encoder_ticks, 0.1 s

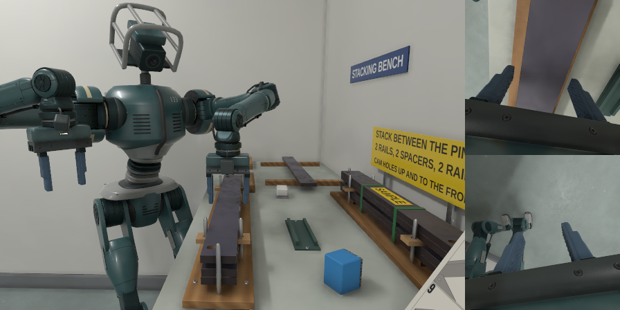R joints 88 76 -73 119 -83 103 35, 368 -340 172, 0 1 -100, 13 -99 -1, 56. L joints 101 14 -107 84 -77 77 26, 480 22 87, -1 0 -100, 66 75 0, 81. Torso joints 391. Base. Camera 1097 -457 335, -77 62 -16, 63 78 -1
3049,2918,1215,3400,1106,3218,2451,56,3198,2205,828,3008,1170,2926,2342,81,391,0,0,2048

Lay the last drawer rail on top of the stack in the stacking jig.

3050,2918,1216,3400,1107,3219,2453,56,3231,2236,846,3038,1190,2955,2341,86,391,0,0,2048
